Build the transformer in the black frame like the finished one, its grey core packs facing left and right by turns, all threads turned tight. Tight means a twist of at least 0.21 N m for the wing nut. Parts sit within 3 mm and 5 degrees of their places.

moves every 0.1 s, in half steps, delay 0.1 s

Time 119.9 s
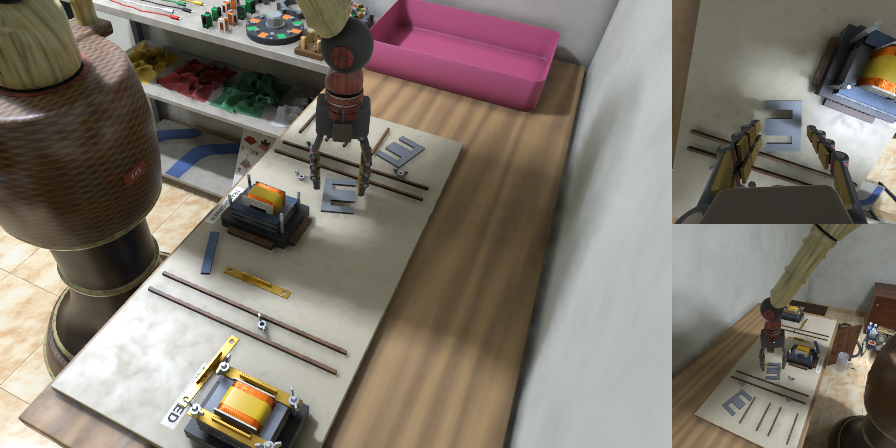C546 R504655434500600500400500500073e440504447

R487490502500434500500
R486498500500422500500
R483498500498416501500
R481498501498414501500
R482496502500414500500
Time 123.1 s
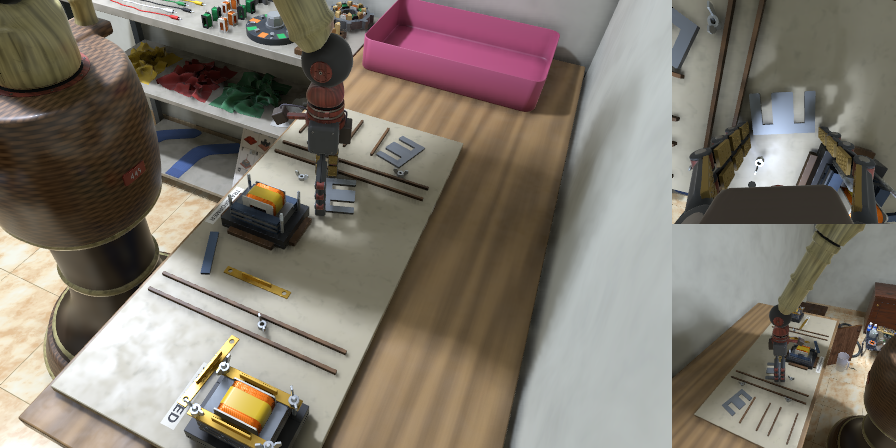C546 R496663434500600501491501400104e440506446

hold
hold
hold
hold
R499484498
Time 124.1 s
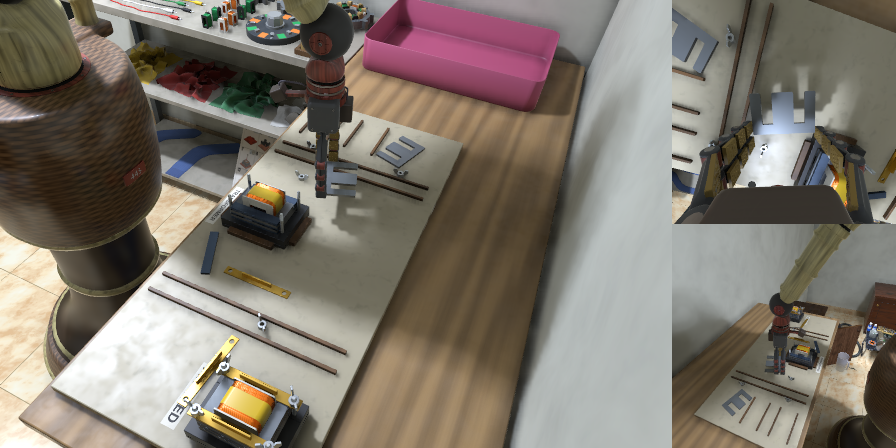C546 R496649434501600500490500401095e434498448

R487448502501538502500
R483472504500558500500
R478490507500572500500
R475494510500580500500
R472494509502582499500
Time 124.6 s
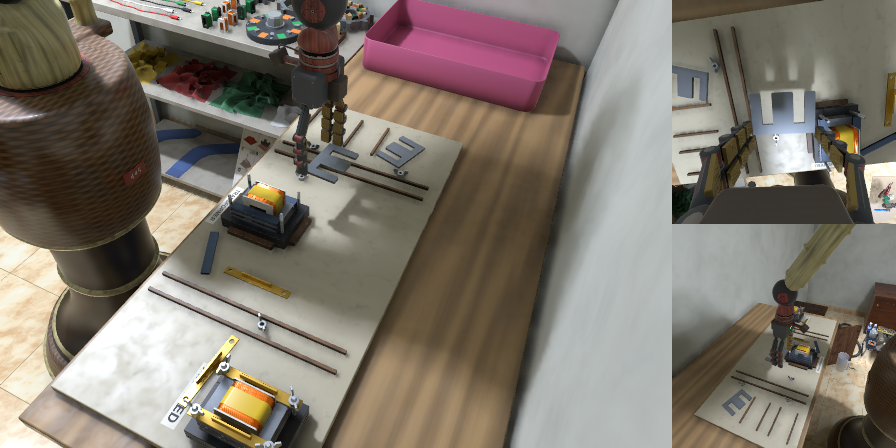C546 R492640436500600500444500417095e426491450

R471496507502582499500
R474496508502584499500
R474496508501584502500
R474496508501584502500
R476498507500582500500
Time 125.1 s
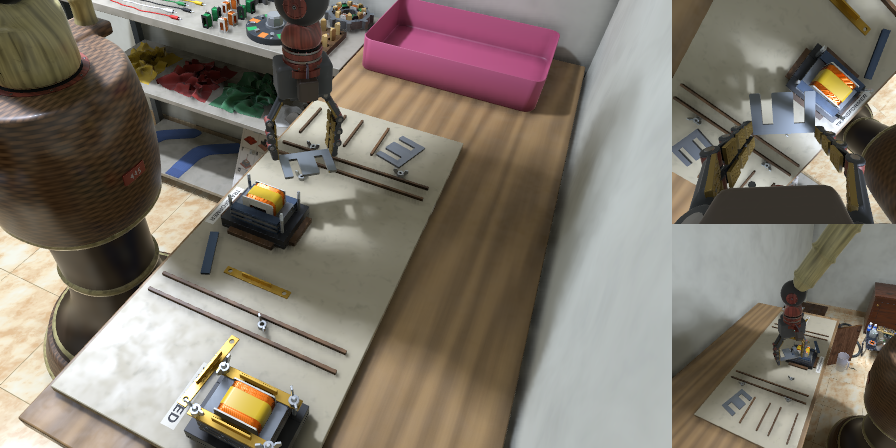C546 R486640438500600500402500481095e423488451

R476502507500574500500
R480510506500564500500
R485530503500546500500
R489548502500528500500
R494544502500514500500
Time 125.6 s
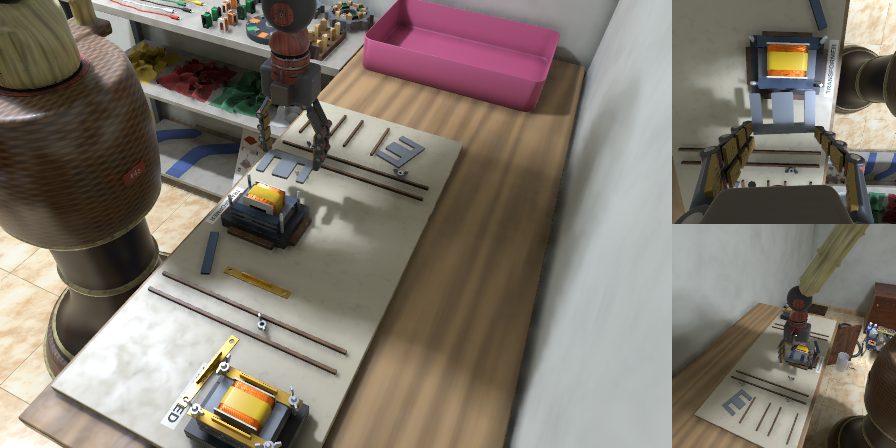C546 R481646440500600500407500538095e422489451

R497526499
R496506498
R494498499
hold
hold
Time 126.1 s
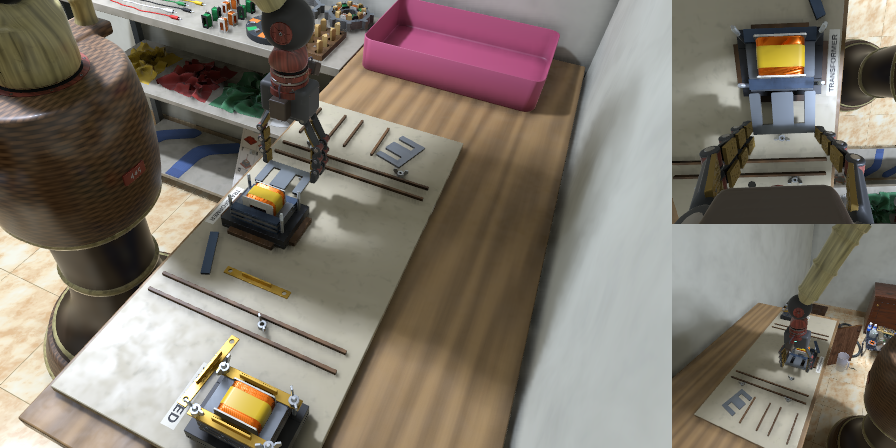C546 R481651440500600500409500541095e426493451

R499496498500502500500
R499496498
hold
R497496499
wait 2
R494496492
R492498484499502498500
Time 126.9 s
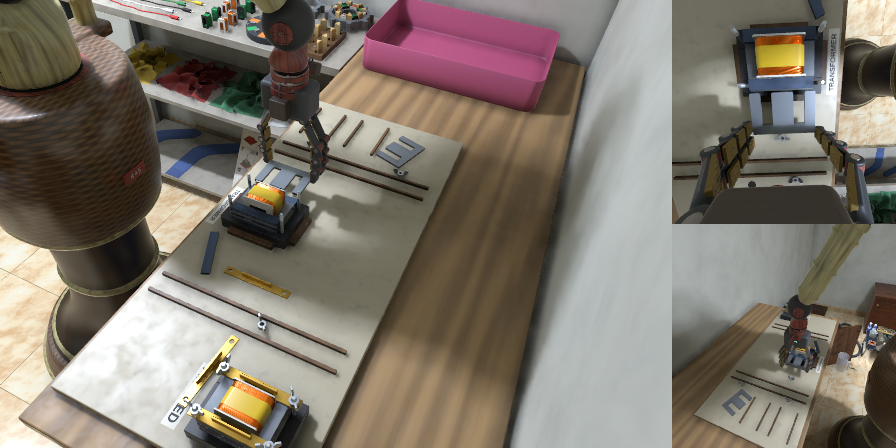C546 R481651440500600500409500542095e426493451

R488498479
R487496480
R487496480
R488496479
R486498476
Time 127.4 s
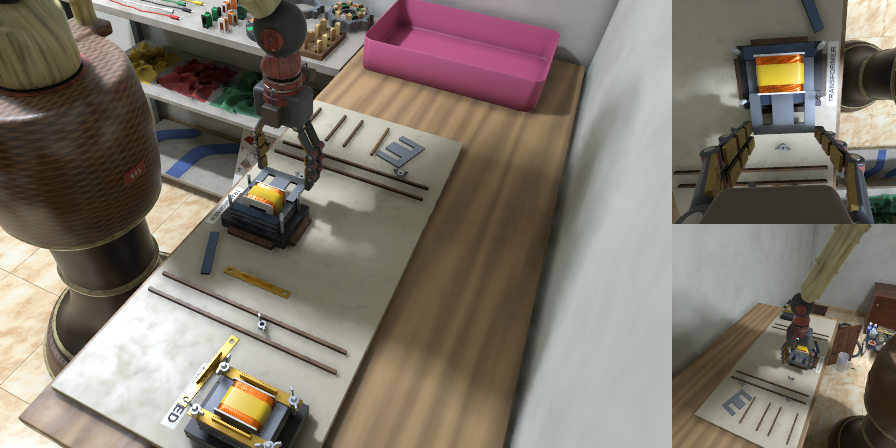C546 R478652435501600500410500543095e425492448

R487498473498500501500
R486498476
R490496482
R493496490
hold
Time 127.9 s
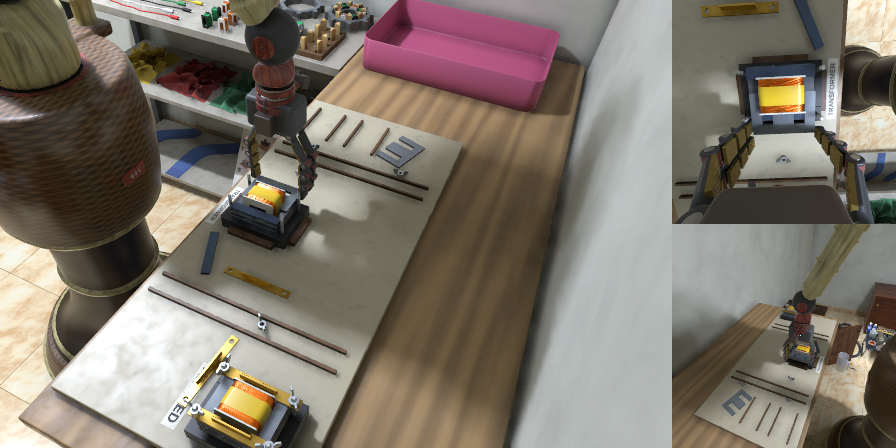C546 R476652429500600500410500543095e424492445

hold
hold
R497496499502500499510
hold
R497498499500500500500
hold
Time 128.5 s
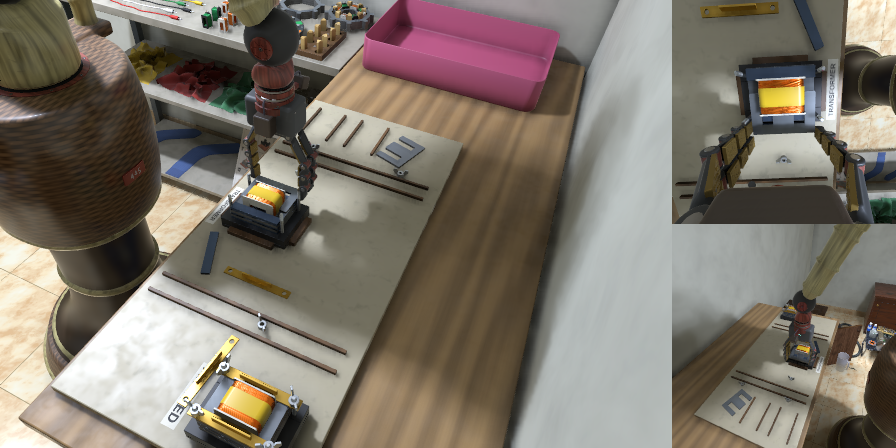C546 R476652429500600500410500543095e424492444

hold
hold
hold
hold
R498486501
R499472503
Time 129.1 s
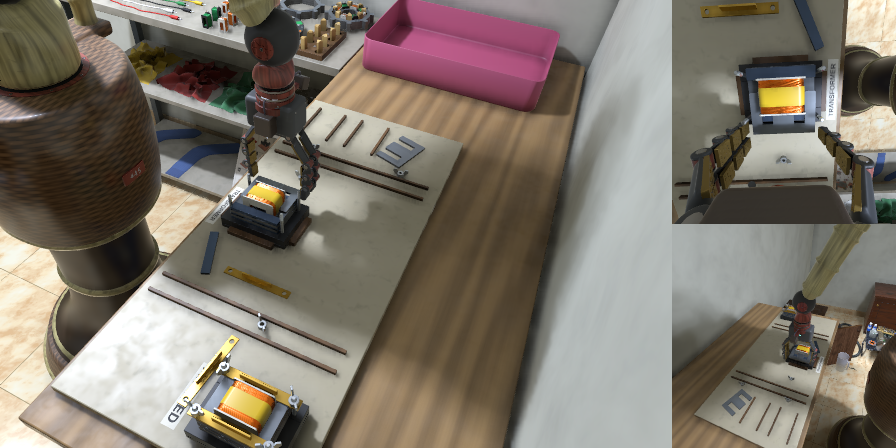C546 R476652429500600500410500543106e424493445

R498454501500498500500
R493446497500492500500
R484456484500474500500
R473474470500456500500
R462490458500436500500
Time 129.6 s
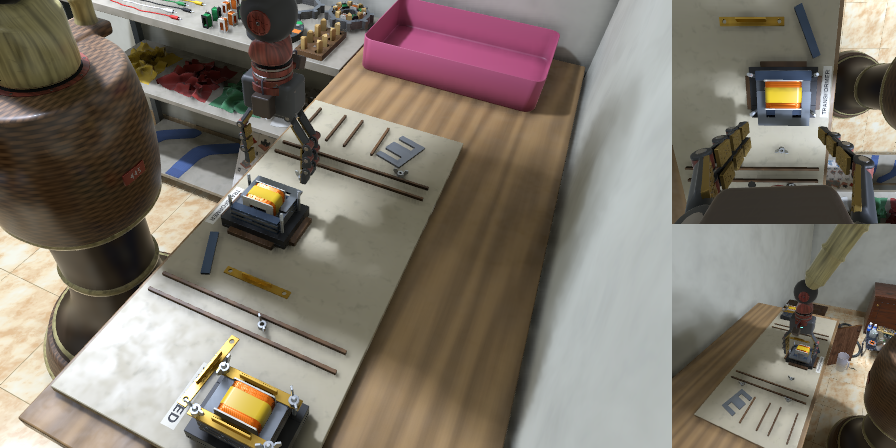C546 R475642428500600500406500534106e417486446

R455496451500422500500
R450498447498416501500
R450496447498412501500
R450496447498412501500
R450498447498412501500
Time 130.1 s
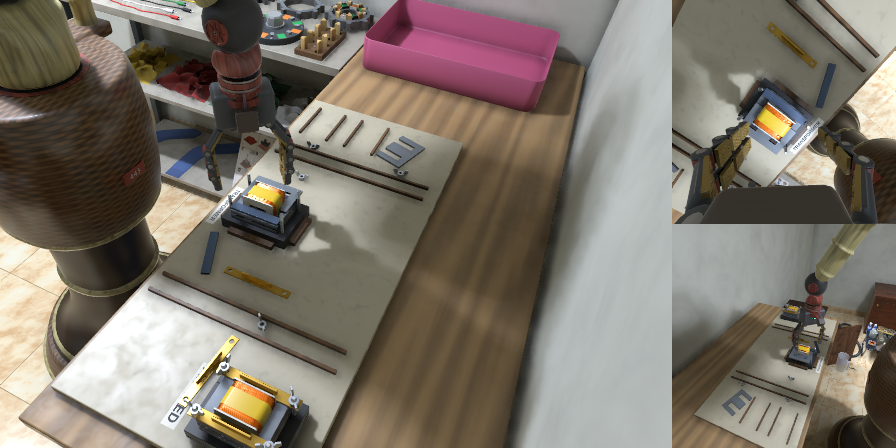C546 R463641416501600500406501465105e411484440

R450498447498412501500
R450498447498414501500
R451498449498416501500
R453502452498422501500
R460518459497434499500
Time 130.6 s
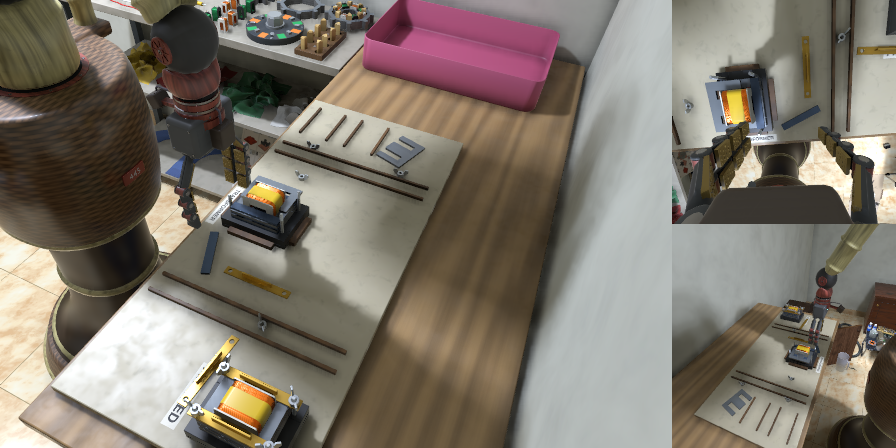C546 R450641402501600501461501408106e404483433

R470538470497448499500
R483554482498470501500
R494558494498488501500
R497544499
R497526502
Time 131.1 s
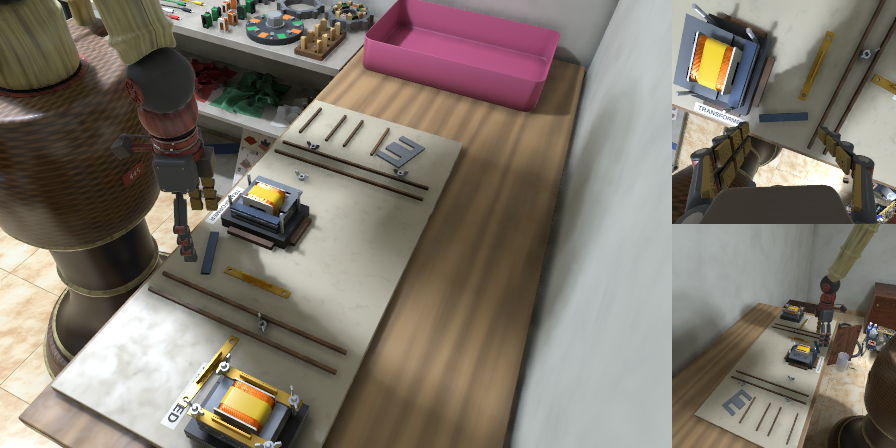C546 R444652394500600501500501400106e407490425

R497510502
R498500501
hold
hold
hold
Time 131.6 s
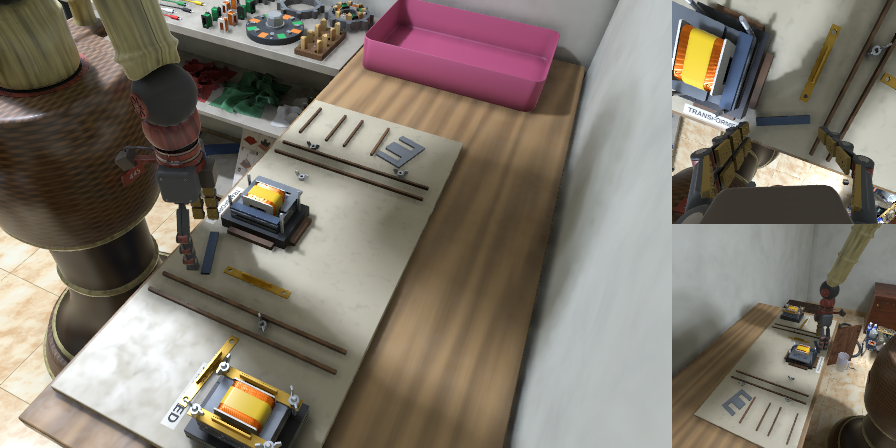C546 R444656395500600500500500400105e409492423

hold
hold
R499498503
hold
hold
R498496501
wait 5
R498504501
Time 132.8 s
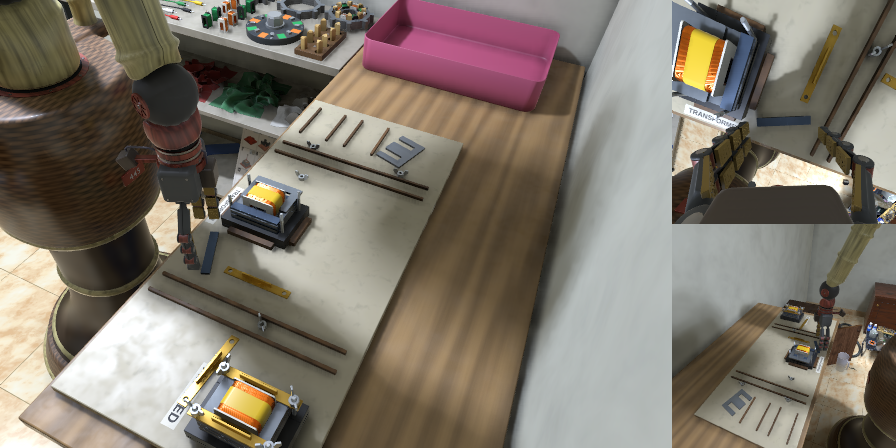C546 R444656395500600500500500400105e409492423

R498512501
R498522501
R498524501
R498520501
R498512501
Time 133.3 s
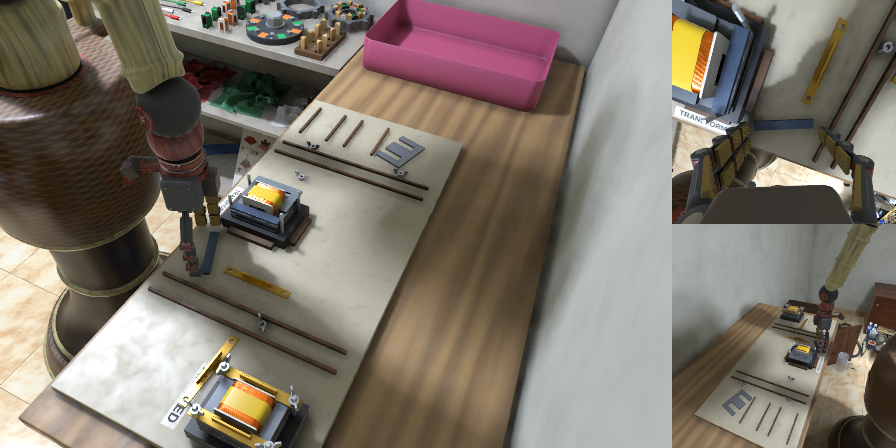C546 R444661395500600500500500400106e412495421

hold
R498498501
R498496501500500500478
hold
hold
hold
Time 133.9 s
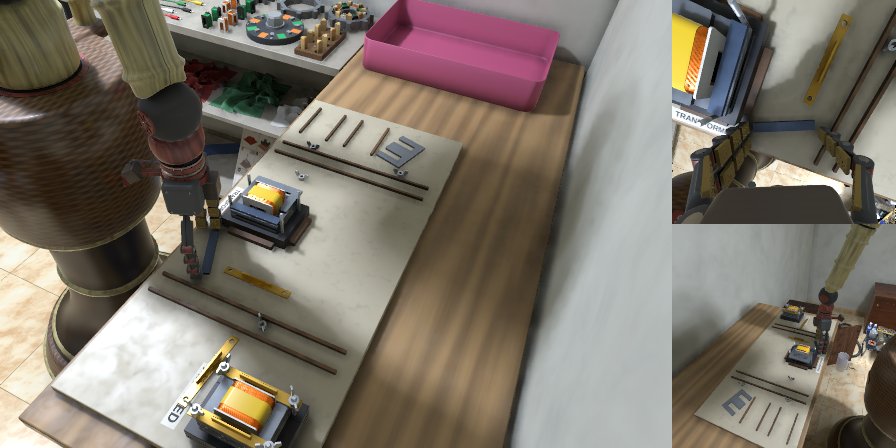C546 R444663395500600500500500400105e413497420

hold
hold
hold
hold
hold
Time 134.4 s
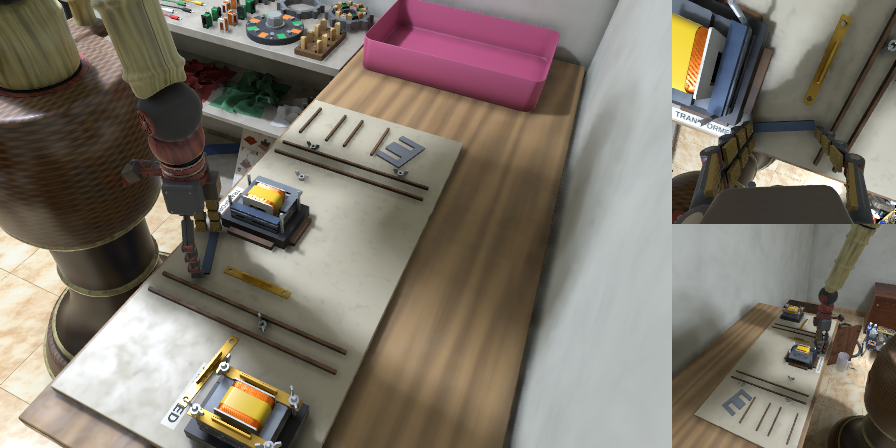C546 R444663395500600500500500400095e413497420

hold
R498484501
R498466501
R498438501
R497418502
R503412505500508500500
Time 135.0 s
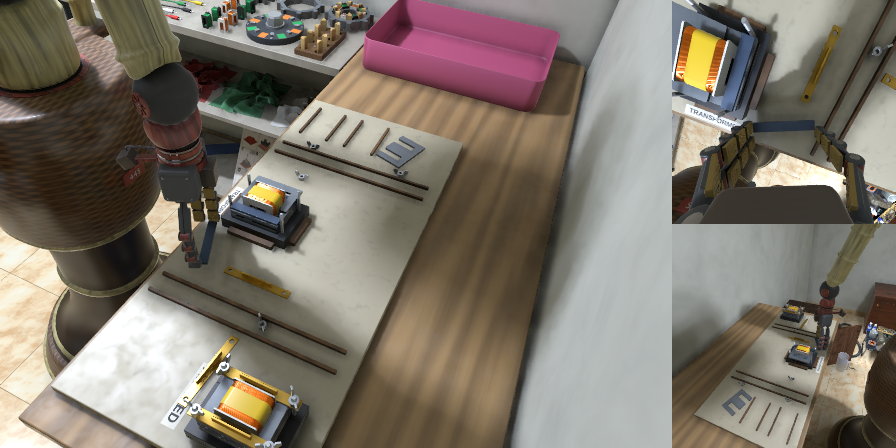C546 R444654395501600500500500400095e409492424

R512424514501522502500
R523450528501542502500
R534476540501560502500
R542490549500574500500
R547494552502582499500
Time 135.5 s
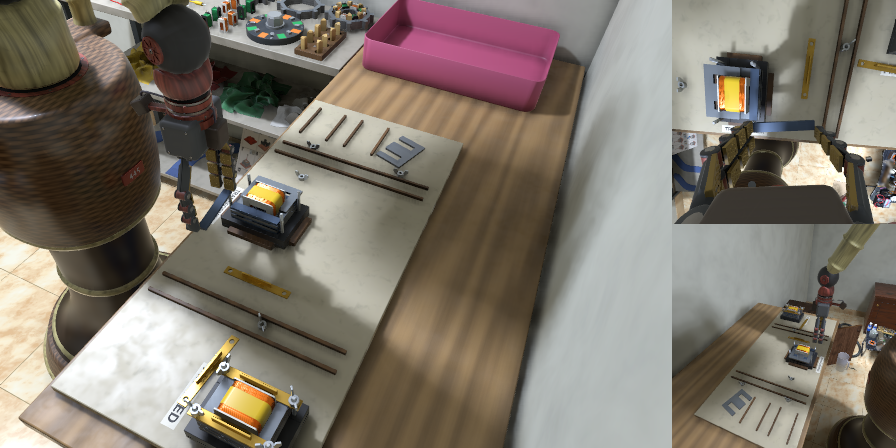C546 R450640402499600500464499407095e403483433

R547496555501586497500
R547498555501588497500
R547498555503588498500
R547496555503586498500
R546496553502586499500
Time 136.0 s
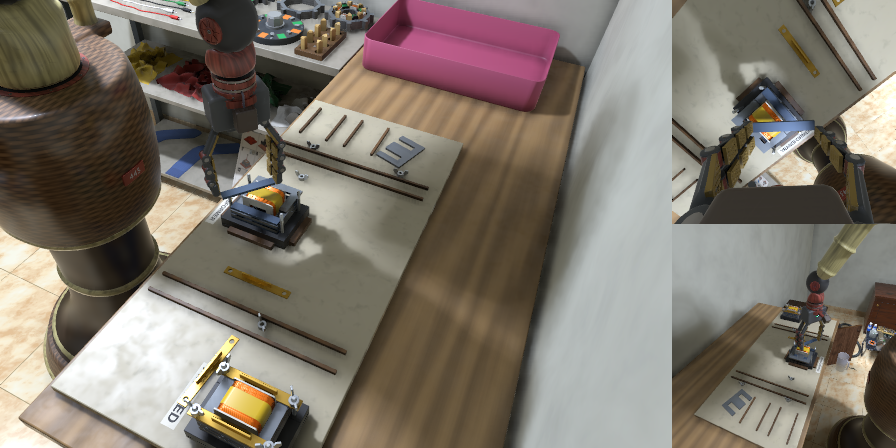C546 R463640416499600500408499462095e410484440

R546496554502586499500
R541498550501578497500
R536500543501568497500
R526510531502552499500
R516524520502536499500
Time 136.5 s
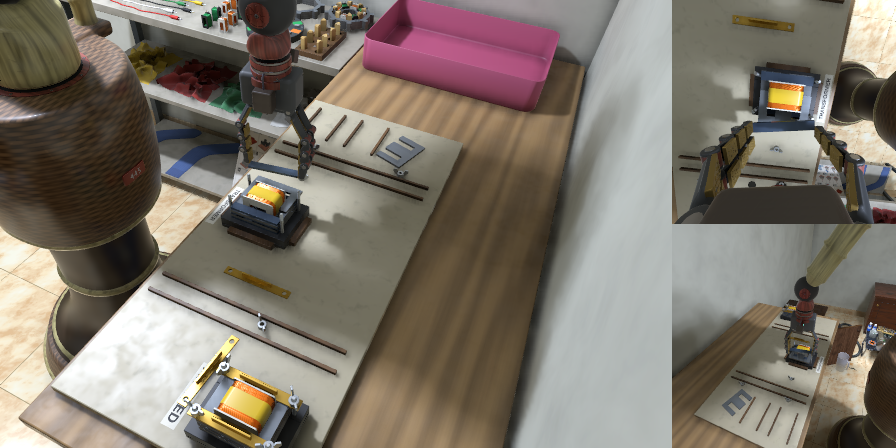C546 R475640429500600499405500531095e416486447

R504538507502518499500
R499540496
R491530490
R492514488
R493504493
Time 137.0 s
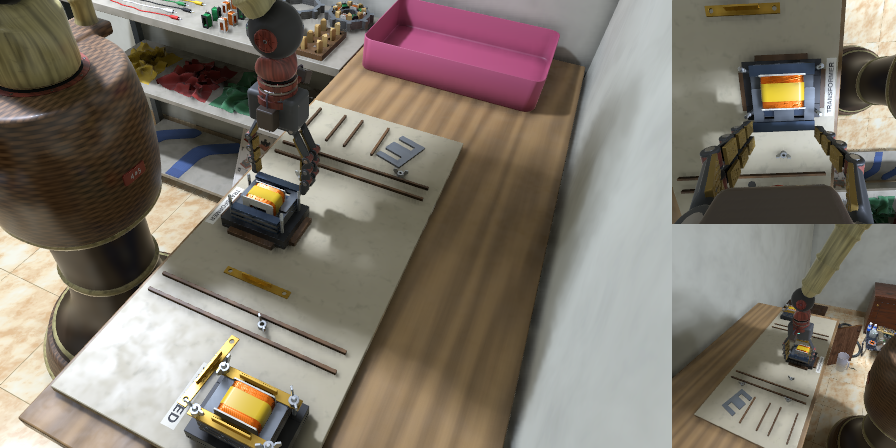C546 R476650430499600500409499542095e423491446

hold
hold
hold
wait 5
R496496498
hold
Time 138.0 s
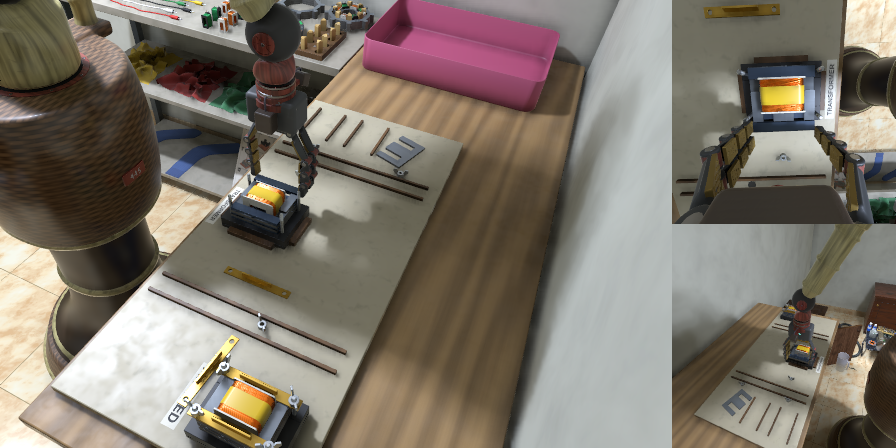C546 R476650429500600500409500542095e423492445

hold
hold
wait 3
R497496499499500498511
Re517498493
hold
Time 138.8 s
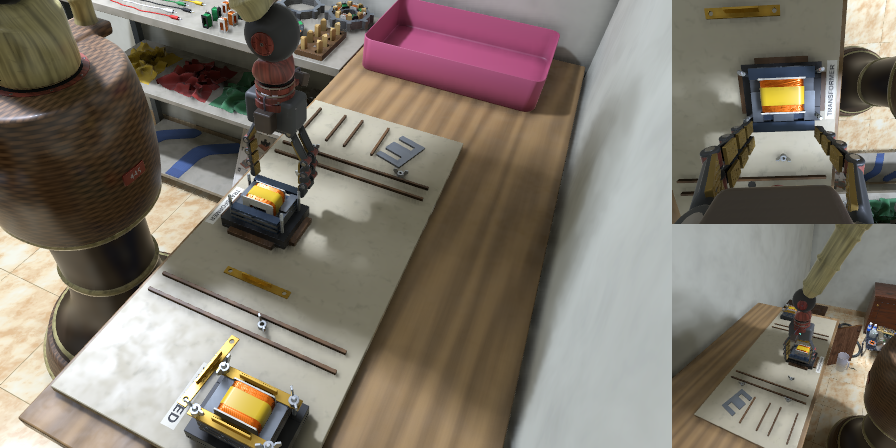C546 R476650429500600500409500542095e423492445

hold
hold
hold
hold
hold
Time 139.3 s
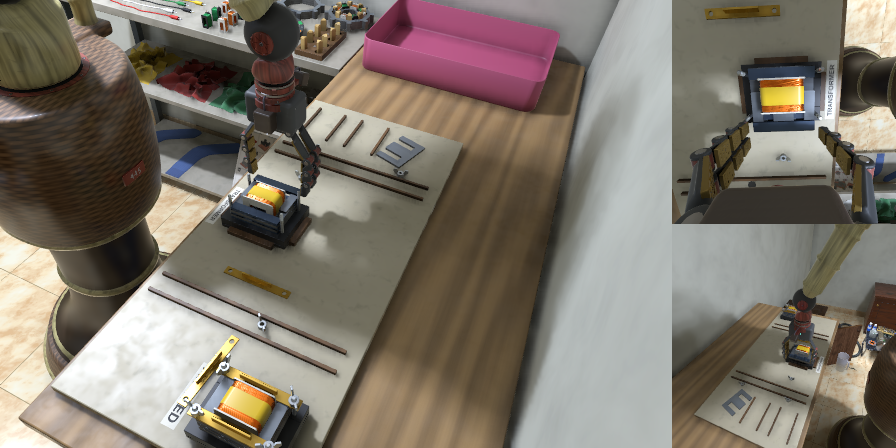C546 R476650429500600500409500542106e423491445

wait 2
R502506506
R506512513
R514512510
R523508502
R540502488
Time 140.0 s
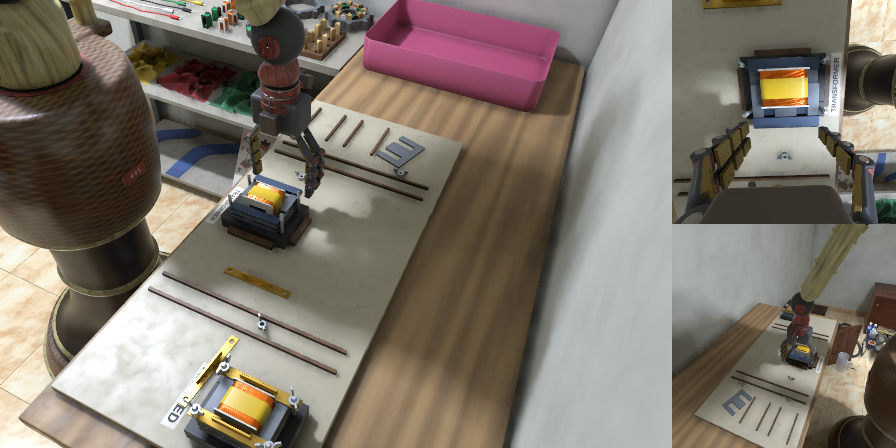C546 R478653431500600499409500542106e426493446

R551498475
R546496471
R531498474
R512496475
R495494475
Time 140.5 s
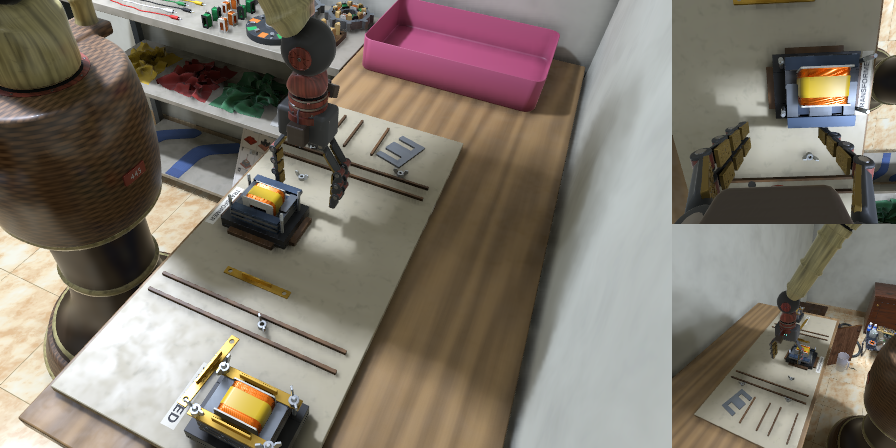C546 R490654425500600500409500542106e432498443

R487496477
R489496483
hold
hold
hold
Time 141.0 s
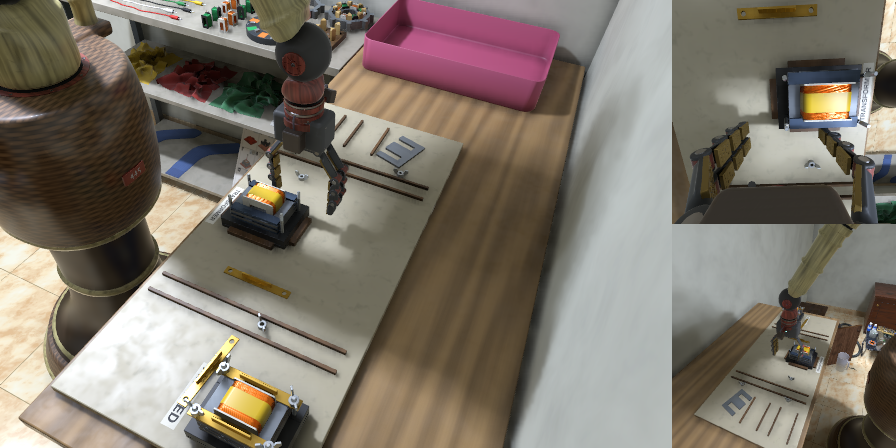C546 R488653421500600500409500542106e431498440

R499488503
R503480508
R508472512500496500500
R513470515500490500500
R530478530500478500500
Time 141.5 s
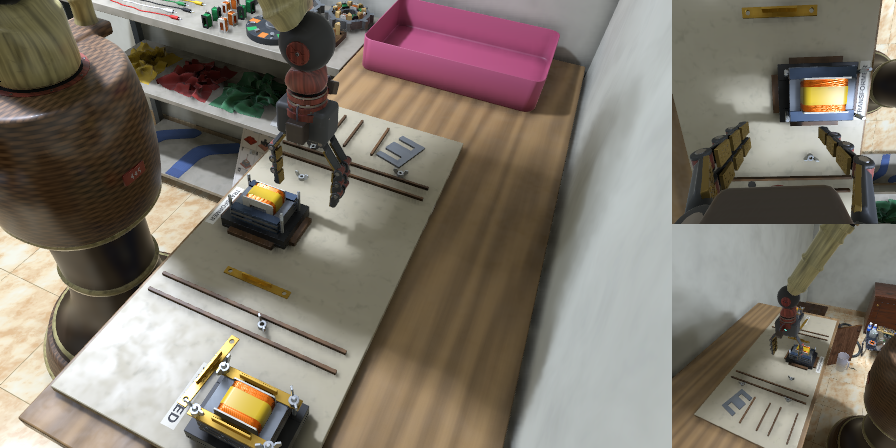C546 R489649423500600499408500540106e430496442

R547490548501464502500
R564498563500452500500
R574498571500446500500
R576496577502444499500
R576496577502444499500
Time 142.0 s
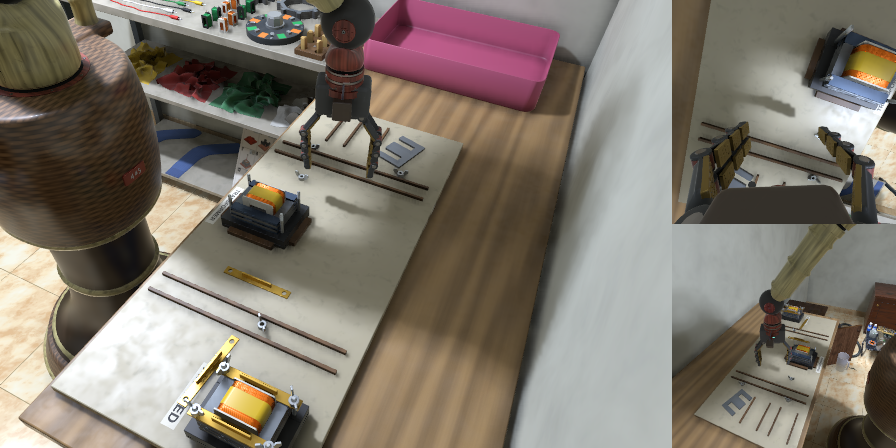C546 R505648438499600499400499502106e436499450

R575496575502444499500
R576496574502442499500
R579494574501442497500
R575496575501446497500
R566498566502452499500
